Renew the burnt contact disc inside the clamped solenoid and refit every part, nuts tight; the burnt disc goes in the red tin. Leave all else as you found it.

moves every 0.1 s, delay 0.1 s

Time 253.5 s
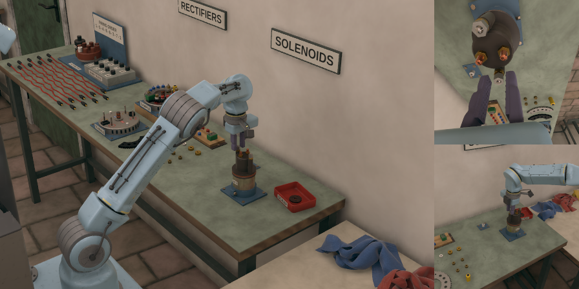C529 R514733663500600500426500432022e477668591

R504500498501452500500
R504500499500461500500
R502500500500473500500
R501500500500486500500
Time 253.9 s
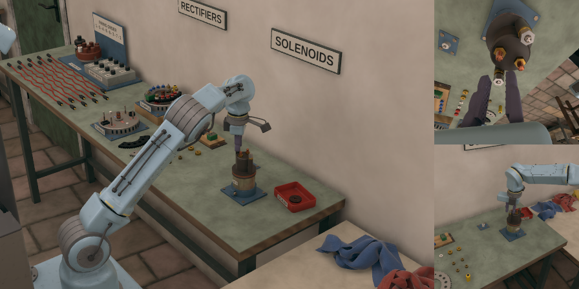C529 R515732662500600500486500401022e480669589

hold
hold
hold
R500500502500501500486
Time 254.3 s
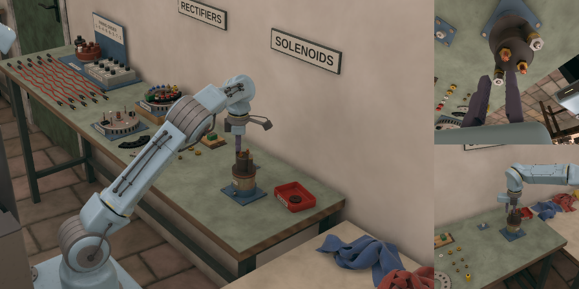C529 R515732662500600500499500400022e481669589

R500500505500503500500
R499500504500512500500
R499500501500525500500
R498500501500537500495e496498502
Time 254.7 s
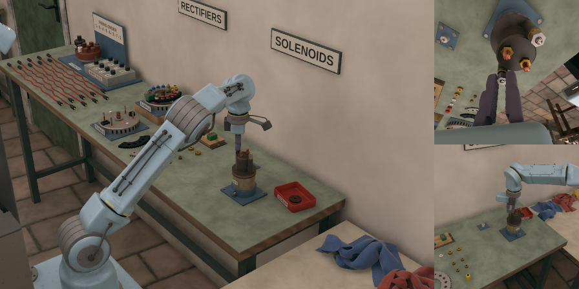C529 R515732663500600500486500401012e480670590

R498500501500546500500
R498500501500551500500
R498500502500552500500
R499500502499553500500
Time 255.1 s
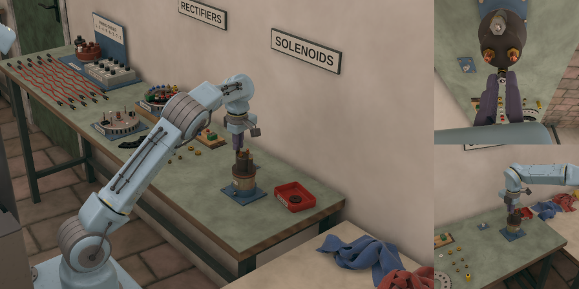C529 R514732664500600500426500433011e478668592

R499500503499553500500
R500500503500552499500
R500500503500553499500e494499506
R501500503500552500500
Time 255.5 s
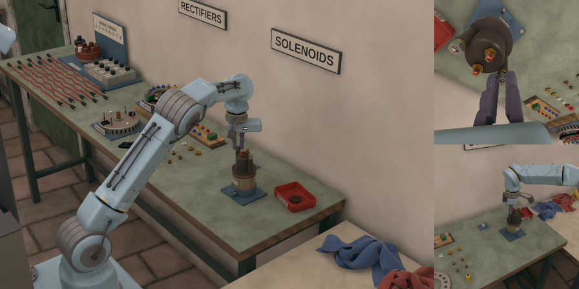C529 R514733665500600500400500505011e474667595

R501500503500553500500
R502500502499552500500
R502500502500554500500
R503500502500554499500
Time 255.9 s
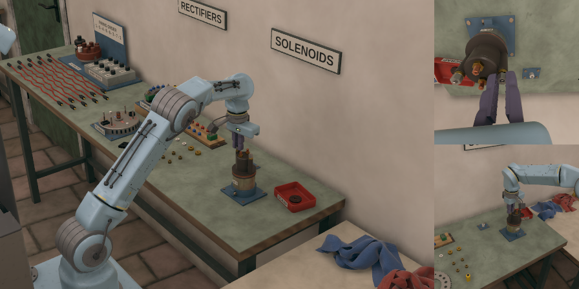C529 R514733666499600500434500575011e471667598

R503500501499556499500
R503500501500556500500
R503500500500555500500
R503500499500554500500e495500506
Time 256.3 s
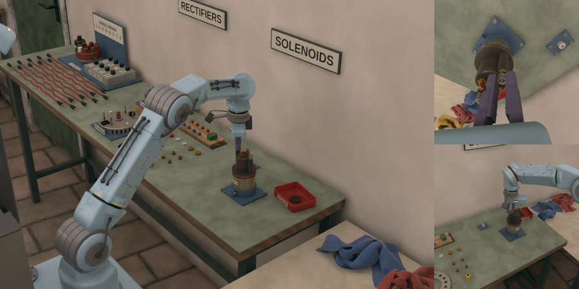C529 R515733666500600500511500599011e467666602

R503500499500555500500
R503500498500555500500
R502500498500555499500
R502500498499556500500
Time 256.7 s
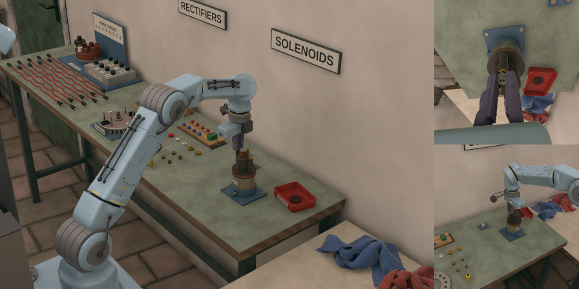C529 R516733666500600500581500559011e464666605

R501500498500555500500
R501500497500555499500
R500500498500550499500e493499505
R500500498500542500500
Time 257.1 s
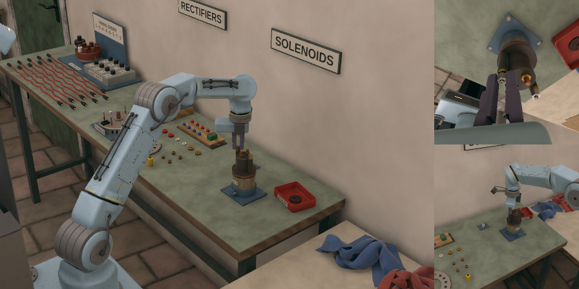C529 R517733665500600500598500482011e460666608

R500500499500529500500
R500500499500514500500
hold
hold
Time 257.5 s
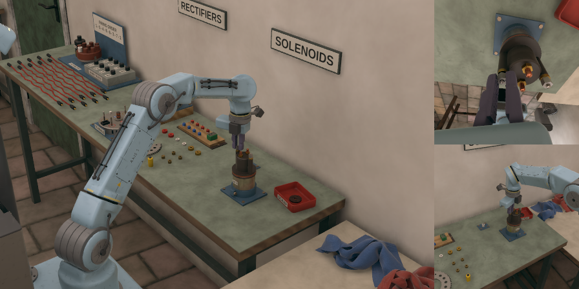C529 R517733664500600500586500448011e458666609

R502500499500500500511
R504500499500498500500
R504500499500487500500
R502500501500474500500
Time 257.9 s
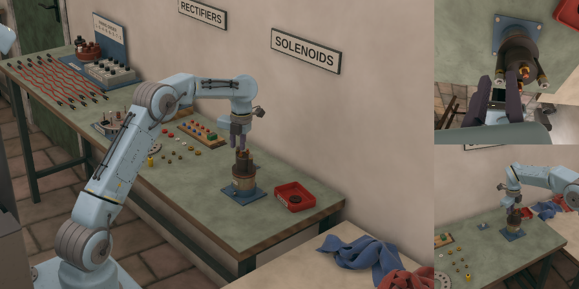C529 R518733664500600500587500451022e459666609

R501500503500461500500
R501500505500450500500
R500500505500446500500
R499500505500445500500
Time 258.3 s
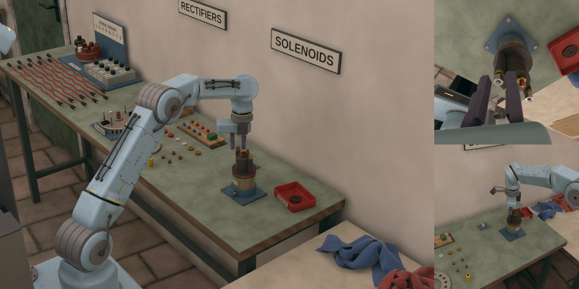C529 R518733665500600500599500512022e462667608

R498500505500444501500
R497500504500444501500
R496500503500445500500
R495500502500444500500
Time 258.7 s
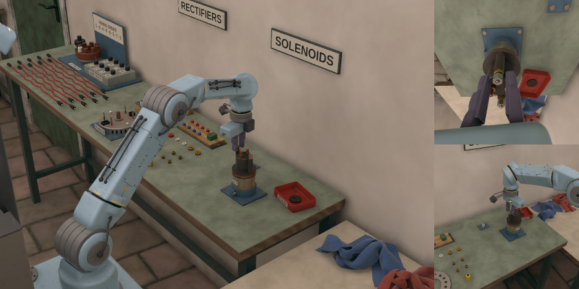C529 R517733667500600500558500581022e465668605

R495500502500445500500e509499491
R495500500500444500500
R495500499500444500500
R495500499500445500500
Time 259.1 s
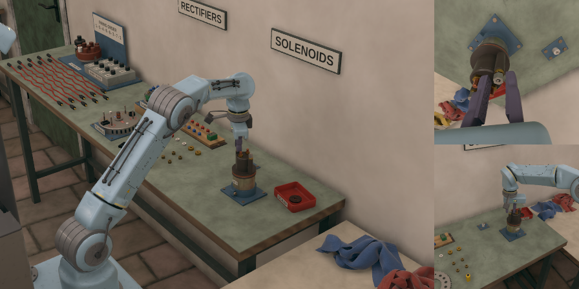C529 R515733667500600500479500598022e469667602

R495500497500445500500
R496500496500445500500
R497500496500445500500
R498500495500447501500
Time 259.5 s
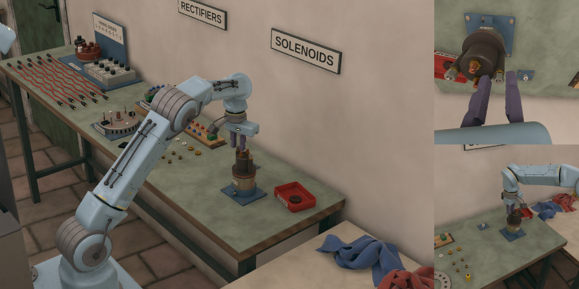C529 R513733666500600500414500551022e471666598

R499500495500447501500
R500500495500446500500e510502489
R501500495500447500500e511503489
R502500495500448500500
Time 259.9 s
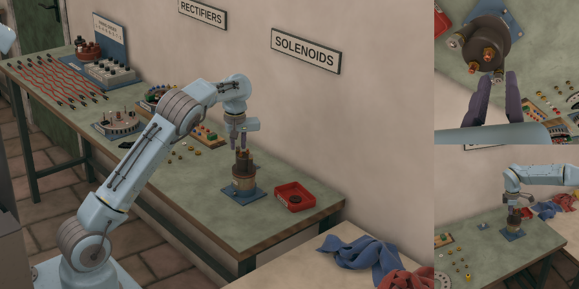C529 R513733664500600500404500473022e474666594

R503500496500450500500
R503500497500450500500
R504500497500449501500
R504500498500453501500
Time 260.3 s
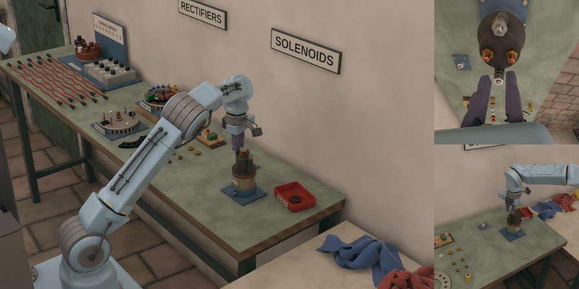C529 R514733662500600500448500414022e478668590

R504500499500461500500
R502500500500472500500
R501500500500486500500
hold
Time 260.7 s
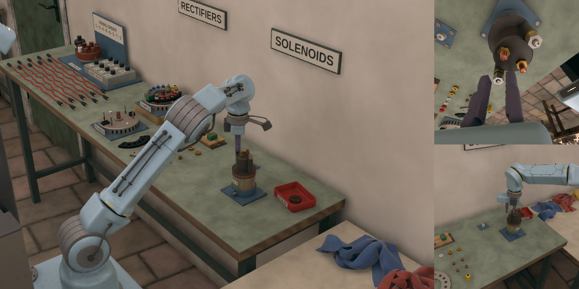C529 R515733662500600500498500400022e481669589

hold
R500500503500501500486
R500500505500503500500
R500500504500512500500
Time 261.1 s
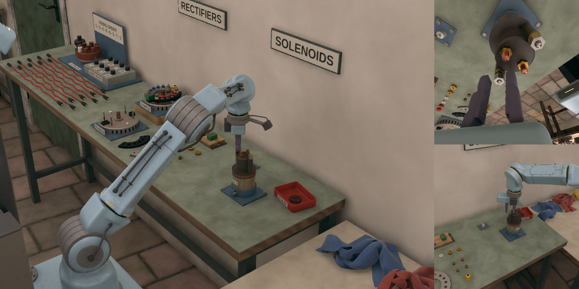C529 R515733663500600500498500400020e481670589

R499500501500525500500e499500501
R498500501500537500495
R498500501500545500500
R498500502500551499500
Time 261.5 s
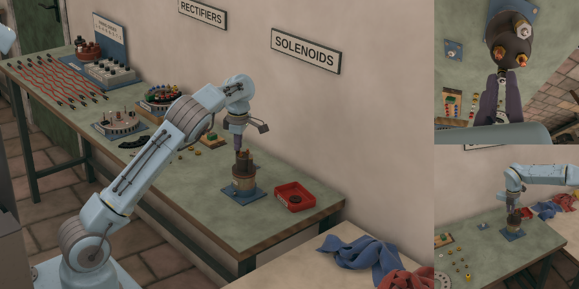C529 R515733663500600500456500410011e480670591

R499500502500552499500
R499500502500553499500
R499500503500553499500
R500500503500553500500e494499506
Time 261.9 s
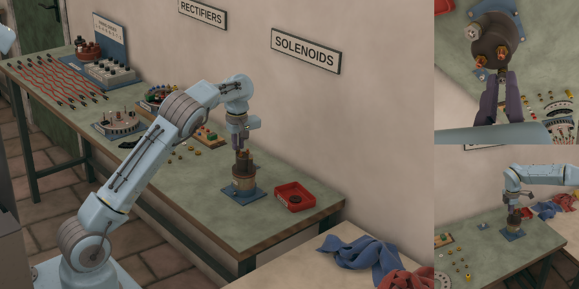C529 R514733664500600500406500466011e476668593

R500500503500553500500
R501500503500552500500
R501500503500553500500
R502500502499553500500
